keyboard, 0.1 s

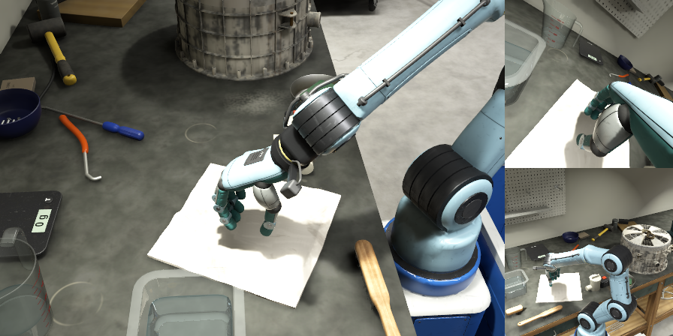R -17 708 681, 3 100 -1, -93 3 36, 41, tips 18 26 148, 25 85 149, 5 86 149, -15 86 145, -33 89 130. Camera 781, -1 65 76, 100 1 0

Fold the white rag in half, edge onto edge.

> a23 f1 s1
